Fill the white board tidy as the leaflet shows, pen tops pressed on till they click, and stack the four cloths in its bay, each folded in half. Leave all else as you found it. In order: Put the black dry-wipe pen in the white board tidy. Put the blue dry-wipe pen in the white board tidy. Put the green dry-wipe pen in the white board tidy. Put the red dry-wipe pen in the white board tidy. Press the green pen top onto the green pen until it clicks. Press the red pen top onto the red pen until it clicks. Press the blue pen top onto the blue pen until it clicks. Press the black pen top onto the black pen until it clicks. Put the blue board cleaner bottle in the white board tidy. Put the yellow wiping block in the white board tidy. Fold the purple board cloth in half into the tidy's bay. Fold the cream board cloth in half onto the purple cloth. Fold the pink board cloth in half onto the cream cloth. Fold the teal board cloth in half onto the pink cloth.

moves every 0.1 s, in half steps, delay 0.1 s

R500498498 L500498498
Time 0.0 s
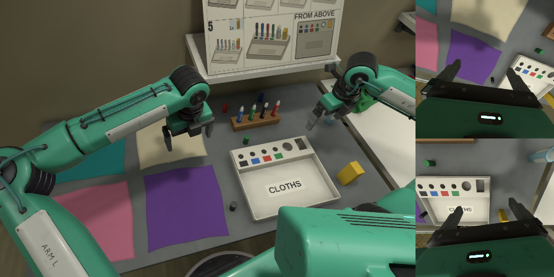C555 R606655375500600500591500542110e685621332 L497651350500600501591499543110e420608297

E502490
E508465
L498498496 E514433
E519410
E520405
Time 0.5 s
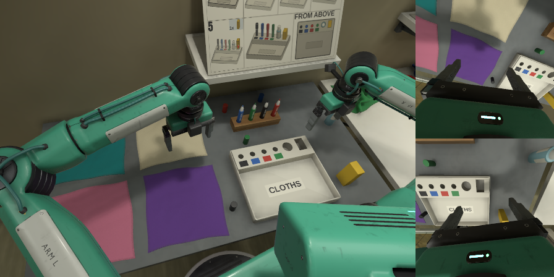C555 R606655375500600500591500542110e685621332 L497651350500600500591500543110e421608297

E517422
E510452
hold
hold
hold
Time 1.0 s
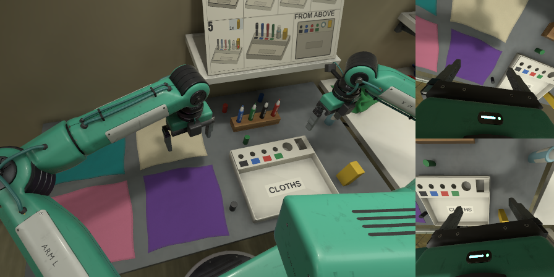C555 R606655375500600500591500542110e685621332 L497651350500600500591500543110e421608297

hold
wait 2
R486504507508502502494
R471510518514504505482
R460516528520504507500
R452522537525506510488
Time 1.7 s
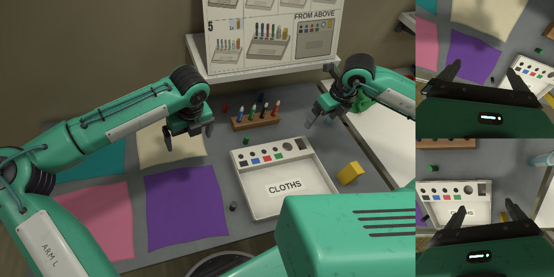C555 R603657378499600505591499541092e685620333 L497651350500600500591500543110e421608297

R448524539527508512500
R445522541527508512489
R445522541527506512500
R448522539527506510488
R448520539527508510500
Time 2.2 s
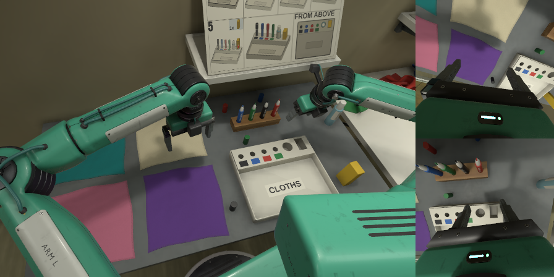C555 R589664389491595529594498535069e680616339 L497651350500600500591500543110e421608297

R445520541529508512488
R448522539529506512500
R450520537527506512495
R460514530521506509500
R473510518514504507500
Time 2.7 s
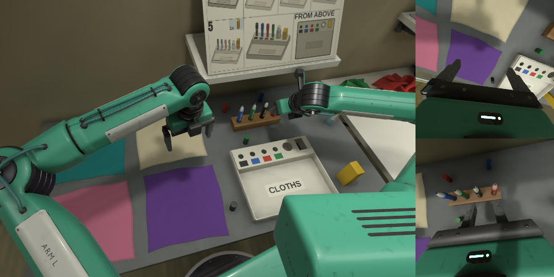C555 R575670401485583554596499528040e672613347 L497651350500600500591500543110e421608297

R486504507508502502500
hold
hold
hold
hold
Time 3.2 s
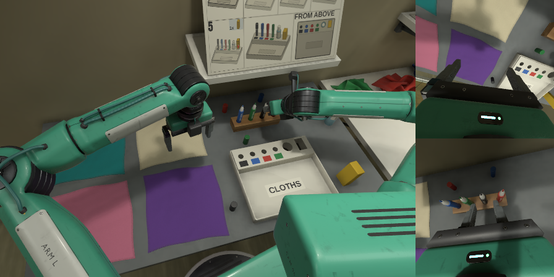C555 R571672404484579560597500526040e669612350 L497651350500600500591500543110e421608297

hold
hold
R500496496
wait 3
R496506506
R493516514500500500497
R493526522
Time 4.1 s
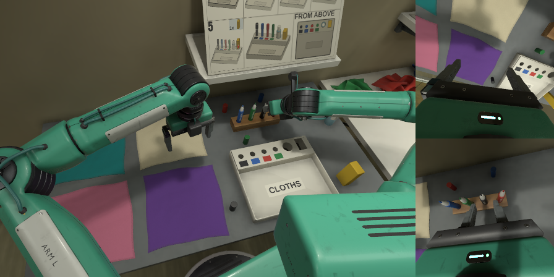C555 R570673405484579559597500526037e668612351 L497651350500600500591500543110e421608297

R492530528
R490534527
R488532527500500502497
R491524521
R495516514
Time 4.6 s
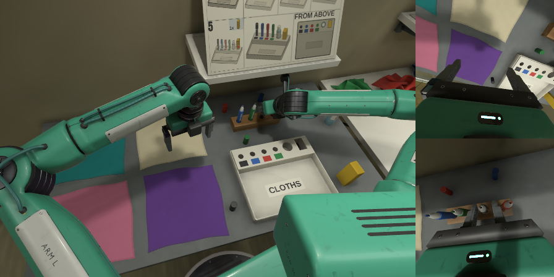C555 R568682414484579559597501526034e663614356 L497651350500600500591500543110e421608297

R498506504
R498500498
hold
hold
R498496498502500500466
hold
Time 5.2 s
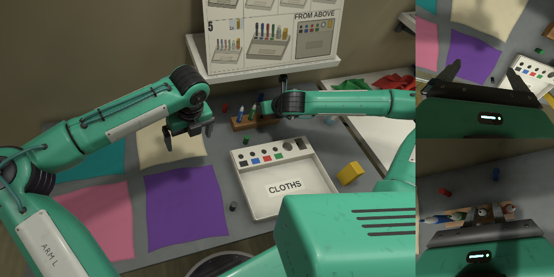C555 R568684414484579560597500526033e663615356 L497651350500600500591500543110e421608297

R500498498
hold
hold
hold
R500488498
R500474498
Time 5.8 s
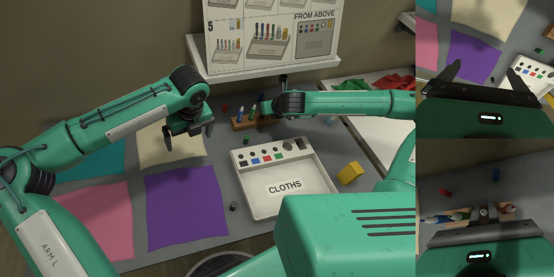C555 R568683415484578560597501526017e663615356 L497651350500600500590500543110e421608297

R500462498
R498454496500498498500
R498450496
R500452494
R501454482
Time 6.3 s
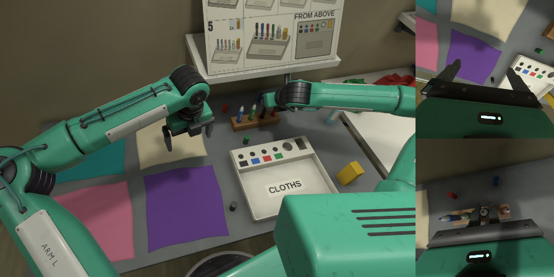C555 R568672414484579560596500526017e664612355 L497651350500600500591500543110e421608297

R502460464
R500472440
R495484422
R481492421e486482505
R464496424498500498500
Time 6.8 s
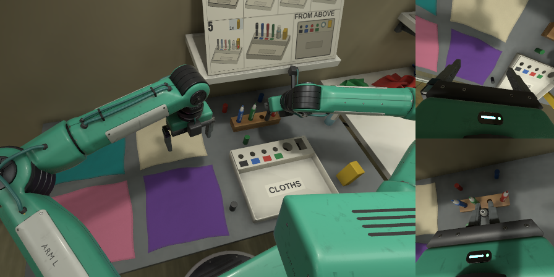C555 R566665398484578560596500526017e666610352 L497651350500600500590500543110e421608297

R450498429 L498500498
R444498433
R444498435
R444498433e424464535
R444498433e416462533
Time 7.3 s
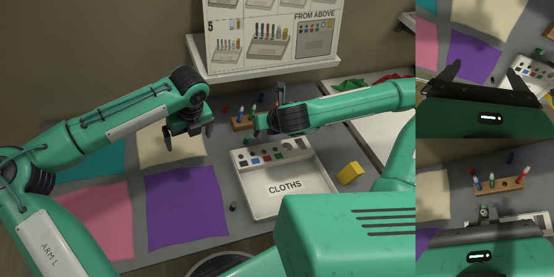C555 R552665380484579559596499526017e649600361 L497651350500600500591500543110e421608297

R446500435e414468531
R457508443e426480526
R473512454e443490519
R490514467
R499514478
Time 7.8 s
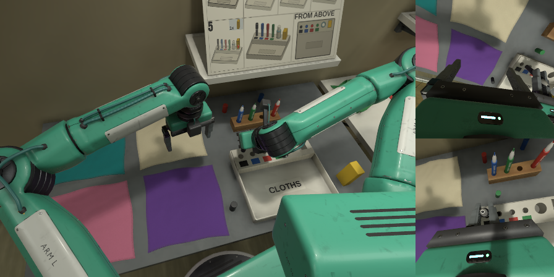C555 R542667367484579559596499526017e633595367 L497651350500600500591499543110e421608297

R501508488
hold
hold
R498506500
R498514504500502500500
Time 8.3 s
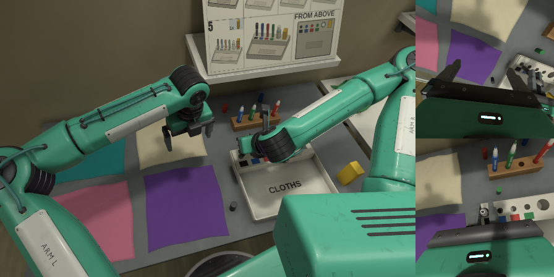C555 R542669365484579559596500526017e631596368 L497651350500600500591499543110e421608297

R498518504
R498516504
hold
R500500498500500502500
hold
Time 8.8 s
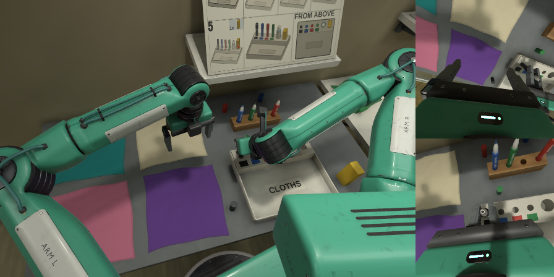C555 R541673366484579559597500526017e629598369 L497651350500600500590499543110e421608297

hold
R498504498
R498510498
R500516498
R500518498
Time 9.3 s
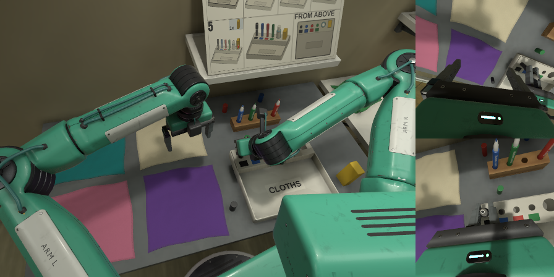C555 R541675366484579559597500526017e629599370 L497651350500600500591499543110e421608297

R500520498
R500522498
R500522498
R500520498502500498500e490508507
R500514498e486502503
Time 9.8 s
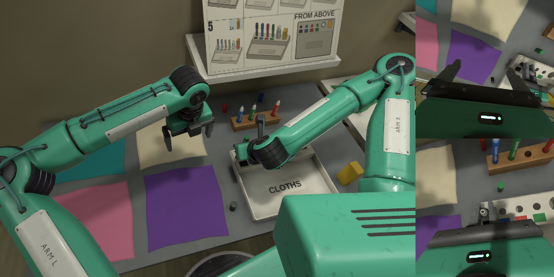C555 R541681366484579559597500526017e628603372 L497651350500600500591499543110e421608297

R500510498
hold
hold
hold
R500498498500500500517
hold
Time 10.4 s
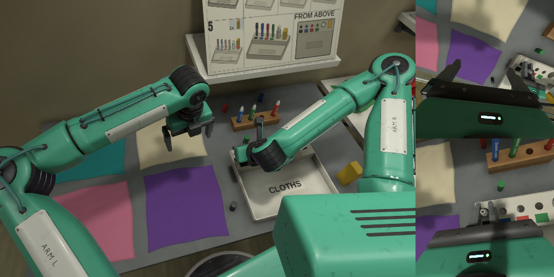C555 R541683366484579560597500526017e626604372 L497651350500600500591499543110e421608297

hold
hold
hold
hold
hold
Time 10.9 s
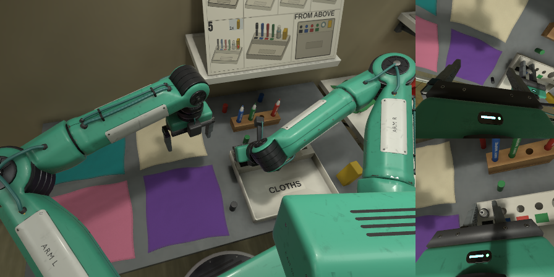C555 R541683366484579560597500526034e626604372 L497651350500600500591499543110e421608297

hold
R500484498
R500466498
R498450498
R498442498
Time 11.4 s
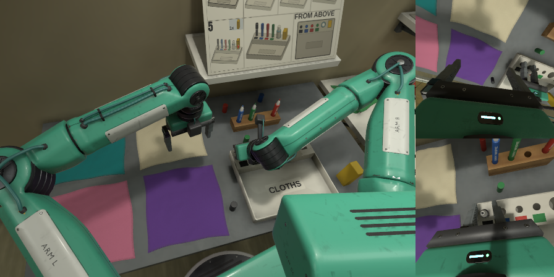C555 R541679366484579560597500526034e627602371 L497651350500600500591499543110e421608297

R500436500
R504440504
R508452527e539486482
R513466549500500502503e549498481
R518486563e551514483
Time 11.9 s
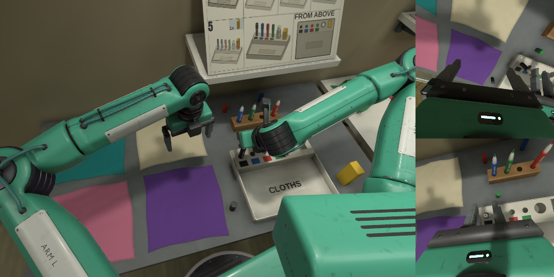C555 R542664369484579560597500526034e635595366 L497651350500600500591499543110e421608297

R520500569502500500503e545526491
R518510571e534526494
R512516571
R502528566
R495538558
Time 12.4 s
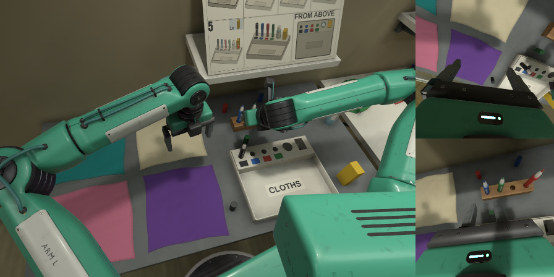C555 R547666390484579560597500526038e646602364 L497651350500600500590499543110e421608297

R491534544
R492524528
R495510512
hold
hold
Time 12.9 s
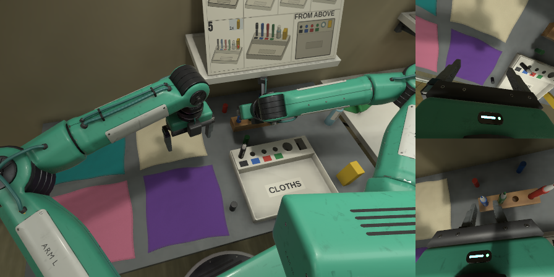C555 R546673400484579560597500526038e644605366 L497651350500600500591500543110e421608297

hold
R493518514500500500497
R488540527500500500494
R488550533e475518517
R488544529
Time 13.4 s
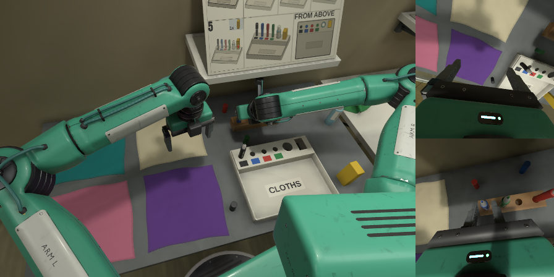C555 R544680405484579560597500526032e641608368 L497651350500600500590500543110e421608297

R493524516
hold
hold
hold
R498498498500500500468
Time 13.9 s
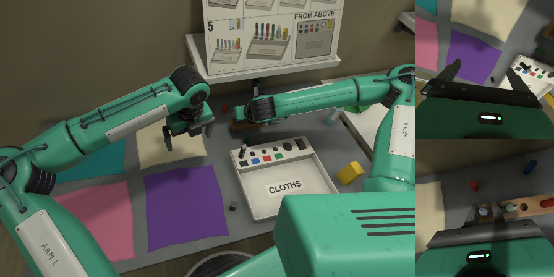C555 R543684407484579560597500526032e640609369 L497651350500600500591499542110e421608297

hold
hold
hold
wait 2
R500486498
R500474498
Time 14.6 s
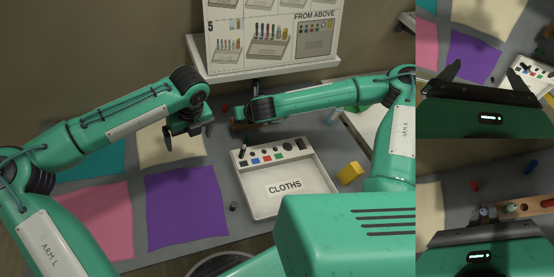C555 R543684407484579560597500526017e639609369 L497651350500600500591499543110e421608297

R500462498
R500456498
R500450498
R500452496
R503452482e507476490
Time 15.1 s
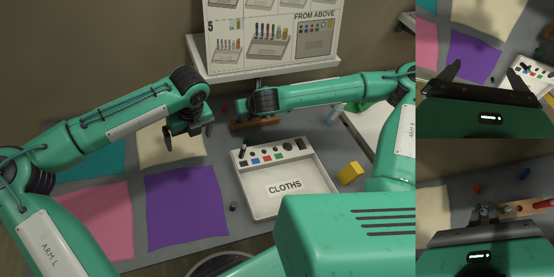C555 R543672407484579560597500526017e642605367 L497651350500600500591499543110e421608297

R508458464e513474487
R513470443
R519484425
R519492419
R517496417
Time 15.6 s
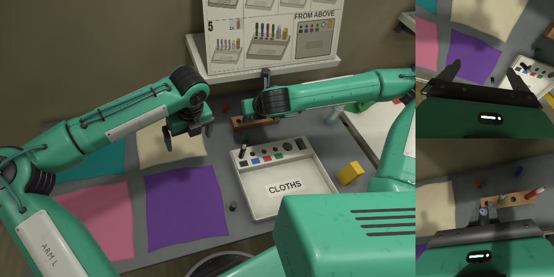C555 R546665396484579560597500526017e646601363 L497651350500600500591499543110e421608297

R517500419
R517502425498500498500e502492498
R516506431e498492500
R516510439e498496502
R510518459e494502506
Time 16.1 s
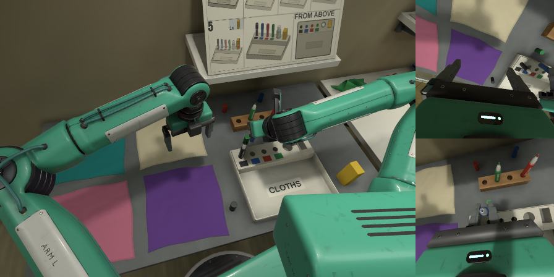C555 R551665375484579559597500526017e647599362 L497651350500600500590499543110e421608297

R503526478e489512511
R500526492e491512510
R500518496
R498506496
R498500496
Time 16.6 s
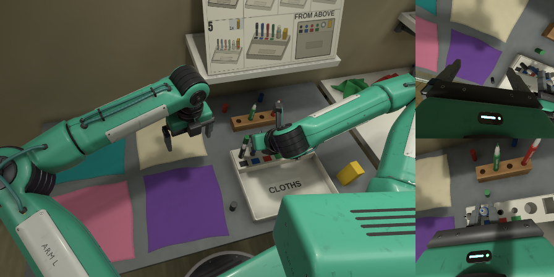C555 R552672369484579559597500526017e645601364 L497651350500600500591500543110e421608297

hold
hold
hold
R500498498
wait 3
R498498500 L498498500 B499500500
R496498504 L496498504 B497500500
R494498508 L494498508 B494500500
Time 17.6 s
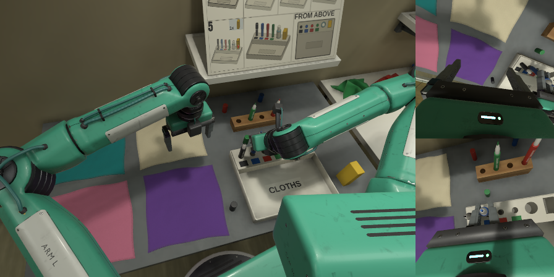C555 R552672369484579559597500526017e645601364 L497651350500600500590499543110e421608297

R493498512 L493498510 B492500500
R491498513 L493498514 B491500500
R491498517 L491498519 B489500500
R489498521 L489500521 B487500500
R489498523 L487498521 B486500500
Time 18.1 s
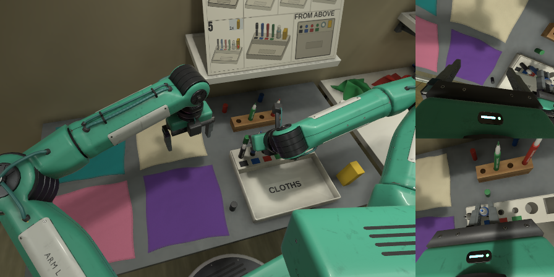C555 R552672369484579559597500526017e647602360 L497651350500600500590500543110e423609294

R487498523 L487498523 B485500500
R486498525 L486500525 B485500500
R486496525e492496504 L486500525 B485500500
R487496523e492494504 L487498523 B485500500
R487498523 L487498523 B485500501
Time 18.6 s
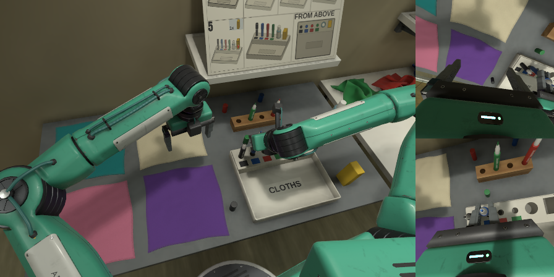C555 R552672370484579559597500526017e648602354 L497651350500600500591500543110e428610288

R487498521 L489498521 B486500501
R489498519 L489498519 B488500500
R491498517 L489498517 B489500500
R491498515 L491498513 B491500500
R493498510 L494498508 B493500500
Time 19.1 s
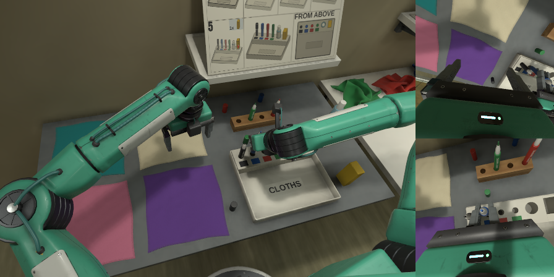C555 R552672369484579559597500526017e649602348 L497651350500600500590499543110e433611283

R496498506 L496498506 B495500500
hold
R498498498 L498498500
hold
hold
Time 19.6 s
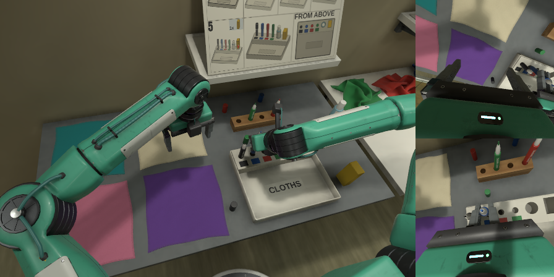C555 R552672369484579559597500526017e649602347 L497651350500600500590500543110e434611281

hold
R500502492
R501506490
R500504492
R500500496
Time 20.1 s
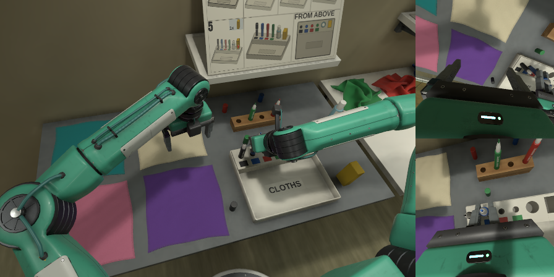C555 R552673368484579559597500526017e649603347 L497651350500600501590500543110e434611281

hold
hold
R500506498
R500514498
R498520498
R498524498
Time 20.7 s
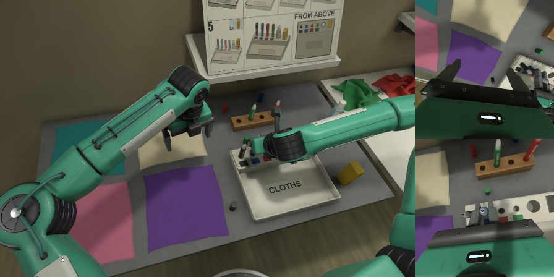C555 R552675368484579559597500526017e648604348 L497651350500600501590500543110e434611281

R500528498
R500526498
R500520496
R500514496
hold
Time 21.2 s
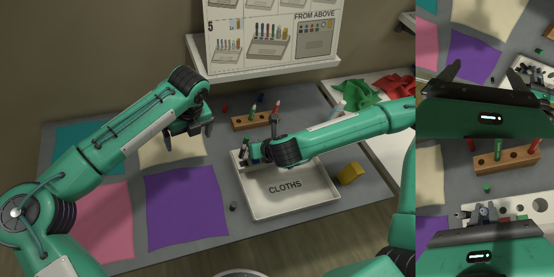C555 R552682368484579559597500526017e647607349 L497651350500600500590500543110e434611281

R498500498
hold
hold
R500498498502500500515
hold
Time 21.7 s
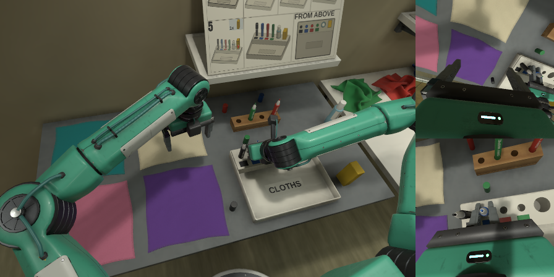C555 R552683368484579560597500526018e647608349 L497651350500600501590500543110e434611281

hold
hold
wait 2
R500482498
R500466498
R500450498e507470488
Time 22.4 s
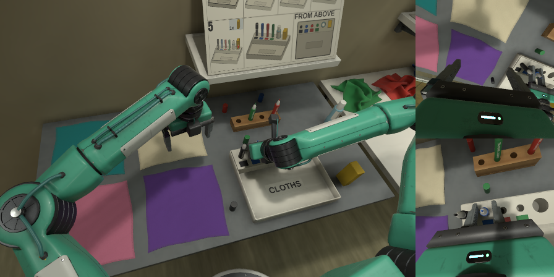C555 R552680368484579560597500526032e648607349 L497651350500600500590500543110e434611281

R498438498
R498432500498500500500
R502436506498500502503
R510452529
R519470551
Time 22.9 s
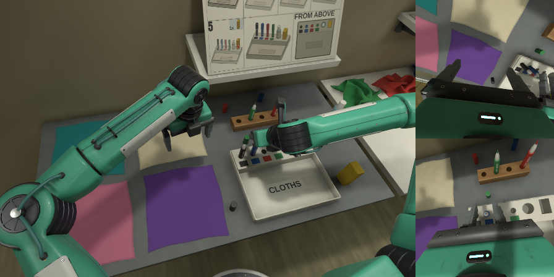C555 R553665370483579559596501526035e651600345 L497651350500600501590499543110e434611281

R522486565
R524500572502502500503
R522510573e510512499
R514516571
R502528566
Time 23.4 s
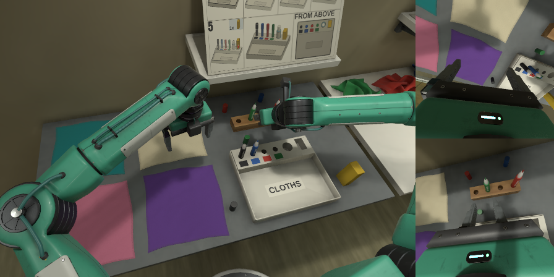C555 R559664389484579559597501525038e658603342 L497651350500600501590500543110e434611281

R494538560
R491534546
R492524528
R495510512
hold
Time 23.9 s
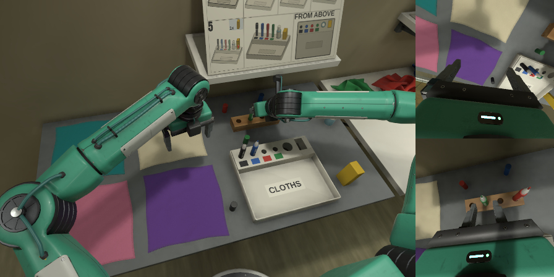C555 R558673403484579559597501525038e654607346 L497651350500600500590500543110e434611281

hold
R498498496
R496502500500500500497
R493518512
R488536525500498498497
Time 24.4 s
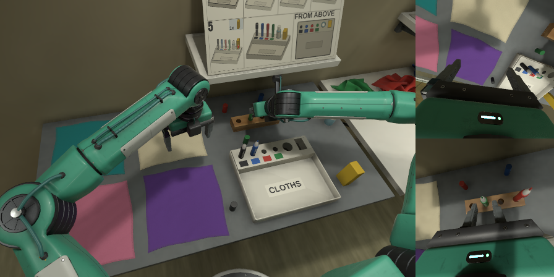C555 R557675404484579559597501525035e653608347 L497651350500600501590500543110e434611281

R488546533
R488542531e471514516
R493524516
R498504502
hold
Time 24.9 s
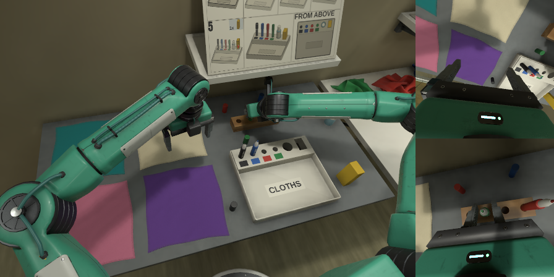C555 R555684411484579559597500526032e648611350 L497651350500600500590500543110e434611281

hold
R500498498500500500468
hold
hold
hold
